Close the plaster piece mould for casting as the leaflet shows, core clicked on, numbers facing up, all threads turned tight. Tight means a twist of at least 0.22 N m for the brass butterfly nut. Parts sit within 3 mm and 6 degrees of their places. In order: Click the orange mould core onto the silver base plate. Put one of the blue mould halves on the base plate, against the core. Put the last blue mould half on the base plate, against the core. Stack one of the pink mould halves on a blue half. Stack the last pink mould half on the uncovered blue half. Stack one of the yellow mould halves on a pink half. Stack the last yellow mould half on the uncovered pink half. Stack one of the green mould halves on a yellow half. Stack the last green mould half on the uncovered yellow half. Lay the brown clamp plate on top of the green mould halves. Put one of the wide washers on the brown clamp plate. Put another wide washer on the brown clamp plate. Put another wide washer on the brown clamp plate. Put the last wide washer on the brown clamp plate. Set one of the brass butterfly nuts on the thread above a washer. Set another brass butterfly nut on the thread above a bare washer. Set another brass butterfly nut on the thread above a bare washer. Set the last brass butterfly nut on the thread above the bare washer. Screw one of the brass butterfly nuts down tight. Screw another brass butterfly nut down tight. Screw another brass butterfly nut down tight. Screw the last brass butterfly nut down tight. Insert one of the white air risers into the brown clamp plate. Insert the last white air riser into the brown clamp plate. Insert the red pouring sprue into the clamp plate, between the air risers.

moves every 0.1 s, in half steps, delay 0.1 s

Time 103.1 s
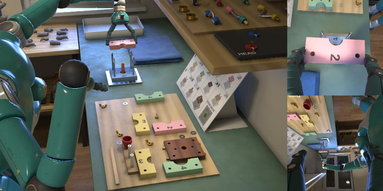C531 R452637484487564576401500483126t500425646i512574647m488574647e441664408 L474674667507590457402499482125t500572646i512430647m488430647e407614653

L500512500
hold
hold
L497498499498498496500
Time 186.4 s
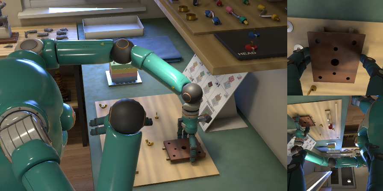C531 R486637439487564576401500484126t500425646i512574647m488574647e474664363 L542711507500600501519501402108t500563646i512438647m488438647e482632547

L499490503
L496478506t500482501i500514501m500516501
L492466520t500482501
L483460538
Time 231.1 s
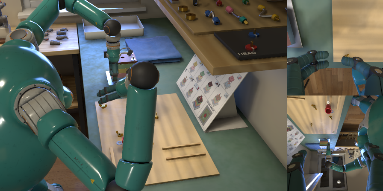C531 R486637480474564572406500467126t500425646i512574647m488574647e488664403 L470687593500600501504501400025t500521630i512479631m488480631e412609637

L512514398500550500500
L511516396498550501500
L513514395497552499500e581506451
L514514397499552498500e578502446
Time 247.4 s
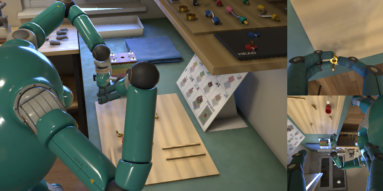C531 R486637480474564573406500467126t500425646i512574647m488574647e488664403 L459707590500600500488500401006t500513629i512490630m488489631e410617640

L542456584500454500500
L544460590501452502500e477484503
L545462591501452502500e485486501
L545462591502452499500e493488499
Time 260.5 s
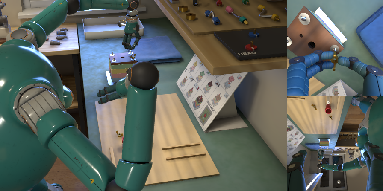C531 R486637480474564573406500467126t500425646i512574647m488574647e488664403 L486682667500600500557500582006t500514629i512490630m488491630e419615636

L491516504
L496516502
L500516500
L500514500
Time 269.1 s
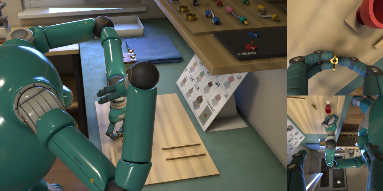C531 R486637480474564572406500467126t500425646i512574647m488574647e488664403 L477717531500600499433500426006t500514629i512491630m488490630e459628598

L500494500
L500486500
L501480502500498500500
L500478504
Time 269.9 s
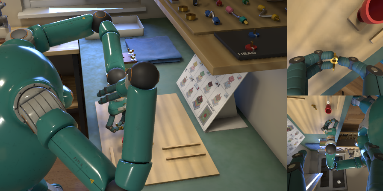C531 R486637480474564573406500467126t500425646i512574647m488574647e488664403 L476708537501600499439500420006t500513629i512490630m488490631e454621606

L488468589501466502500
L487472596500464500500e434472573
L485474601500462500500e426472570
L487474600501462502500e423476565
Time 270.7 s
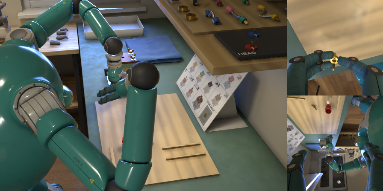C531 R486637480474564573406500467126t500425646i512574647m488574647e488664403 L471695580500600499491499400006t500513629i512490630m488490631e421611634

L487474600502462499500e421490530
L487474600501462502500e427490523
L487474600501462502500
L487474600500462500500
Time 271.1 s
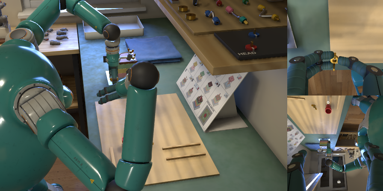C531 R486637480474564573406500467126t500425646i512574647m488574647e488664403 L468690602500600499520499402006t500513630i512491630m488490630e404610640

L487472600500462500500
L487474600501462502500
L489474599503464501500
L487474600503464501500
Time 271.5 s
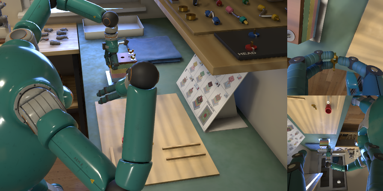C531 R486637480474564573406500467126t500425646i512574647m488574647e488664403 L465683624500600499548499412006t500513630i512491630m488490630e392610642

L487474600501462502500e473492500
L489476599500462500500
L489480595502464499500
L487490587503468501500
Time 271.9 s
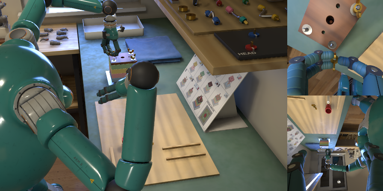C531 R486637480474564573406500467126t500425646i512574647m488574647e488664403 L462678647500600499571499429006t500513630i512491630m488490630e387610642

L492498569503474501500
L495510549500480500500
L498516528500490500500
L497516513503496501500
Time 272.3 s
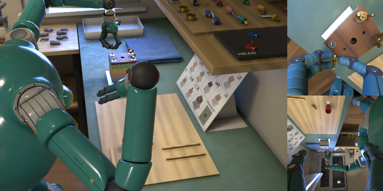C531 R486637480474564573406500467126t500425646i512574647m488574647e488664403 L460679660500600499582499443006t500513630i512491630m488490630e388611642

L499508503
hold
hold
L504508504
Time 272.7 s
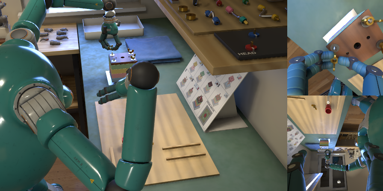C531 R486637480474564573406500467126t500425646i512574647m488574647e488664403 L460680661500600500583500444006t500513630i512491630m488490630e388611642

L507514510
L506516508
L505516506
L502518504
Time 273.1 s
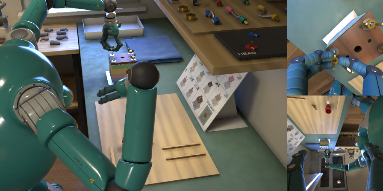C531 R486637480474564572406500467126t500425646i512574647m488574647e488664403 L461683663500600500583500444006t500513630i512491630m488490630e390613643

L501518502
L500516500
L500512500
L500506500
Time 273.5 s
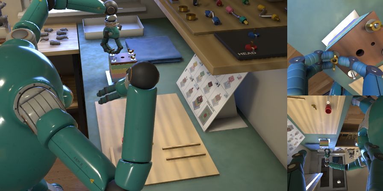C531 R486637480474564572406500467126t500425646i512574647m488574647e488664403 L462687663500600500583500444006t500513630i512491630m488490630e391614643

hold
hold
Lt500497498i500503498m500503498
Lt500499499i500501499m500501499
Lt500501500i500499500m500499500
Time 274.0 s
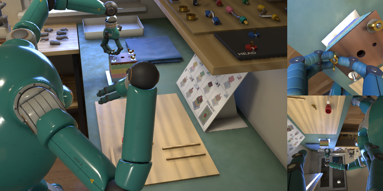C531 R486637480474564572406500467126t500425646i512574647m488574647e488664403 L462687663500600500583500444007t500514630i512490630m488490630e391614643

Lt500502500i500498500m500498500
L499500498t500503500i500497500m500497500
Lt500505500i500496500m500496500
L500500500t500503500i500494500m500495500
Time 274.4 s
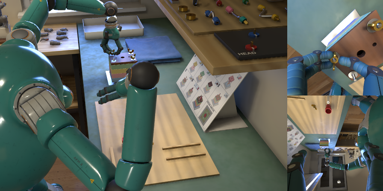C531 R486637480474564573406500467126t500425646i512574647m488574647e488664403 L462687663500600500583500444013t500517630i512487631m488487630e391614643

Li500494500
Li500497500
hold
L500498500
L500488500
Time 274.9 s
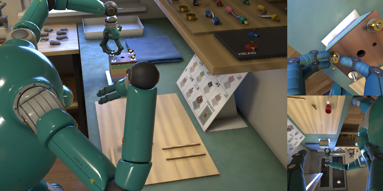C531 R486637480474564573406500467126t500425646i512574647m488574647e488664403 L462687663500600500583500444019t500519630i512482631m488483630e391614643

L501476497
L505466487499504498500
L510462471499510498500t500503500i500497500m500496500
L516472447498518501500t500504500i500496500m500495500e506484495
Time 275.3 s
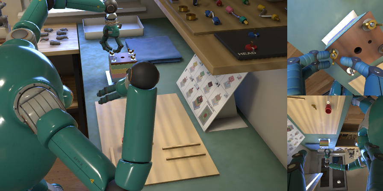C531 R486637480474564573406500467126t500425646i512574647m488574647e488664403 L462681661501600500582499442019t500519630i512482631m488483630e390612642

L523488426500524500500t500504500
L529504410500530500500
L531516400500534500500
L532522397498534501500
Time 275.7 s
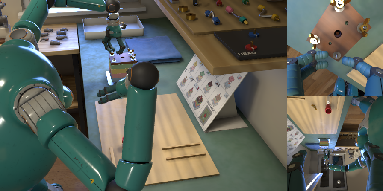C531 R486637480474564573406500467126t500425646i512574647m488574647e488664403 L468680644500600500568500427027t500523630i512479631m488478630e394610642

L532522395498534501500e547498492
L533522396500534500500e555496489
L533520396500534500500e560500486
L532522397498534501500e563500482
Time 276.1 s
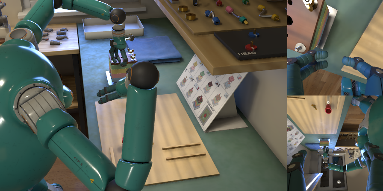C531 R486637480474564572406500467126t500425646i512574647m488574647e488664403 L475685620500600500547500412028t500523630i512478631m488478630e406610639

L532520397497534499500
L533520396499534498500
L531524395500534500500
L532522397498534501500e578506459
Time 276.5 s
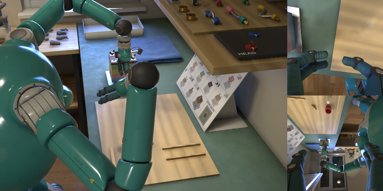C531 R486637480474564572406500467126t500425646i512574647m488574647e488664403 L482690597500600500522500402028t500523630i512478631m488478630e422611633

L533520396497534499500
L533520396499534498500
L532520397500534500500
L533522396500534500500
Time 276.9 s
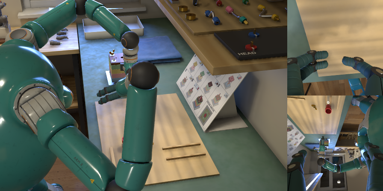C531 R486637480474564572406500467126t500425646i512574647m488574647e488664403 L489694574500600500496500400028t500523630i512478631m488478630e439614622

L533522396499534498500e566514431
L532520397499534498500
L532520397499536498500
L532522397498536501500
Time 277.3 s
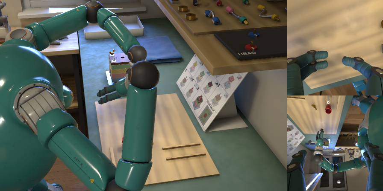C531 R486637480474564572406500467126t500425646i512574647m488574647e488664403 L496699551500600500470500405028t500523630i512478631m488478630e454618605

L533522396498534501500
L532522399499532498500
L529524405499532498500
L523526421499526498500
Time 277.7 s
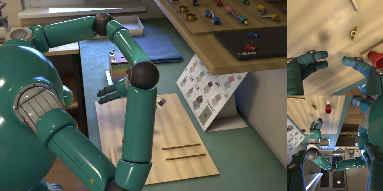C531 R486637480474564572406500467126t500425646i512574647m488574647e488664403 L504704529499600500446499416028t500523630i512478631m488478630e463626585

L518526442499518498500
L513520467499510498500
L506514486499506498500
L500508496
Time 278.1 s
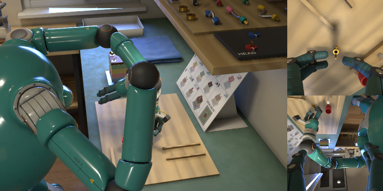C531 R486637480474564572406500467126t500425646i512574647m488574647e488664403 L507709518499600500436499423028t500523630i512478631m488478630e465630576

hold
hold
hold
L498514501500498500500
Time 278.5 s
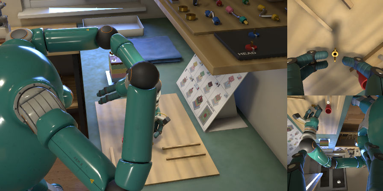C531 R486637480474564573406500467126t500425646i512574647m488574647e488664403 L507710517500600500436500424028t500523630i512478631m488478630e465630576

L498526501502496499500e500506496
L498528501
L500524500
L500522500
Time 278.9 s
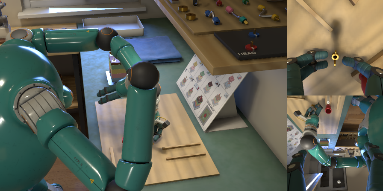C531 R486637480474564573406500467126t500425646i512574647m488574647e488664403 L507715517500600500437500422028t500523630i512478631m488478630e466633575

L500516500
L500508500
hold
hold
Lt500494500i500505500m500505500
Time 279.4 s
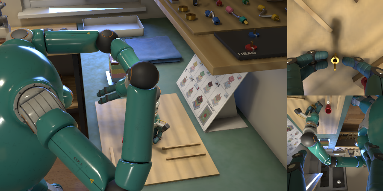C531 R486637480474564572406500467126t500425646i512574647m488574647e488664403 L507717517500600501437500422027t500523629i512479630m488478630e466634575

hold
L498504501m500505500
Lt500497500i500505500m500505500
L500502500m500505500
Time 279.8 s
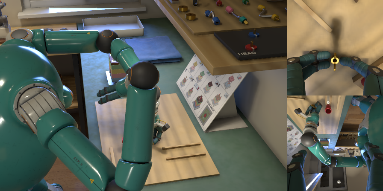C531 R486637480474564573406500467126t500425646i512574647m488574647e488664403 L507717517500600500437500422016t500517629i512484630m488484630e466634575

L500502500t500498500i500504500
Lt500497500i500504500m500505500
Lt500497500i500504500m500504500
Lt500496501i500504501m500504501
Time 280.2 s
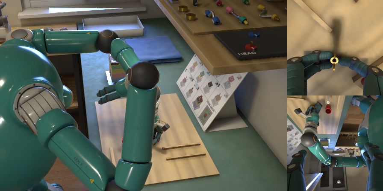C531 R486637480474564573406500467126t500425646i512574647m488574647e488664403 L507717517500600500437500422008t500514629i512489630m488489630e466634575

Lt500501500i500502500m500499500
Lt500499499i500500499m500501499
Lt500498498i500502498m500502498
Lt500496497m500504498
Lt500496498i500503499
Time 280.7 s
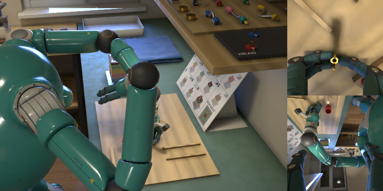C531 R486637480474564573406500467126t500425646i512574647m488574647e488664403 L507717517500600501437500422008t500514629i512489630m488490630e466634575

L500502500t500496498
Lt500496499i500503499
hold
L500504500i500504499
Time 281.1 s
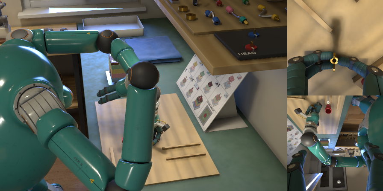C531 R486637480474564573406500467126t500425646i512574647m488574647e488664403 L507717517500600501437500422006t500513628i512489629m488490630e466634575

Lm500504499
L500502500
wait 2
L500494500
L500486500
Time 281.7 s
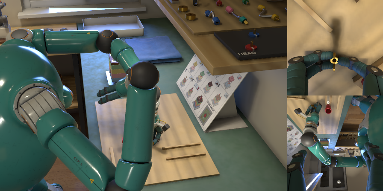C531 R486637480474564572406500467126t500425646i512574647m488574647e488664403 L507717517500600501437500422006t500513629i512490630m488491630e466634575

L499480503
L496474506499498498500
L493466521499494498500
L488462539500490500500
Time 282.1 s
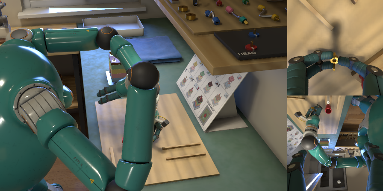C531 R486637480474564573406500467126t500425646i512574647m488574647e488664403 L506711520501600500438501421006t500513629i512490630m488491630e465630579

L480464563499484503500
L471466581499478503500
L467472595500476500500
L465478600500474500500
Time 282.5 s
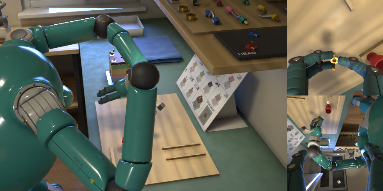C531 R486637480474564573406500467126t500425646i512574647m488574647e488664403 L500704537501600500451500413006t500513629i512490630m488491630e459623596

L465478600501474502500e451470585
L465478600501474502500e447472578
L466478602501474502500e440476577
L464480603501474502500e435480572
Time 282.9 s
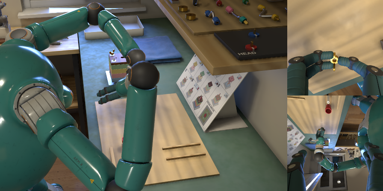C531 R486637480474564573406500467126t500425646i512574647m488574647e488664403 L492699559501600500470500405006t500513629i512490630m488491630e447617615

L465478600501474502500e429480569
L463478601501474502500e423482565
L465478600500474500500e423486556
L465480600500474500500e420488551
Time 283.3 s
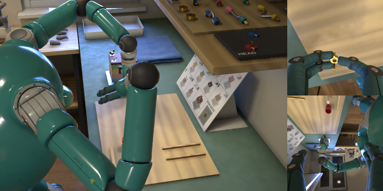C531 R486637480474564573406500467126t500425646i512574647m488574647e488664403 L484694582501600500489500401006t500513629i512490630m488491630e430613629

L465480600501474502500e421488544
L465478600501476502500e420492537
L466476602500474500500e418490532
L466478602500474500500
